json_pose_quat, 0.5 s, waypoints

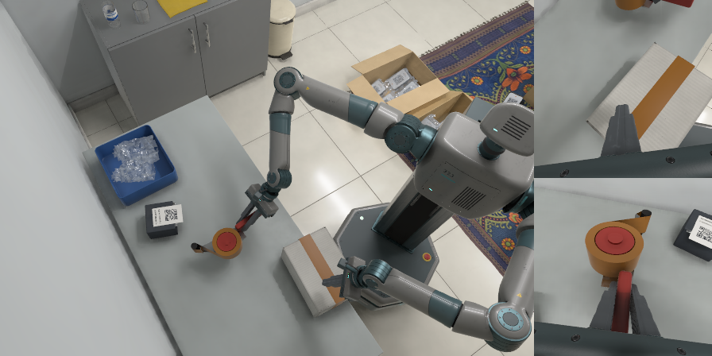R 536 -580 103, 62 -20 -76, -34 -94 -3, 22. L 568 -203 185, 14 -41 -90, -95 -33 0, 0. Base. Camera 982 -238 1624, -39 -22 -89, -55 83 4
{"right": {"position": [0.536, -0.580, 0.103], "rotation": [0.044, 0.924, -0.167, 0.342], "gripper": 0.022}, "left": {"position": [0.568, -0.203, 0.185], "rotation": [0.128, 0.794, -0.566, 0.181], "gripper": 0.000}, "base": [0.000, 0.000, 0.000]}

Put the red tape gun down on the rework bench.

{"right": {"position": [0.510, -0.569, 0.038], "rotation": [0.066, 0.913, -0.166, 0.366], "gripper": 0.000}, "left": {"position": [0.569, -0.202, 0.186], "rotation": [0.128, 0.793, -0.569, 0.176]}}
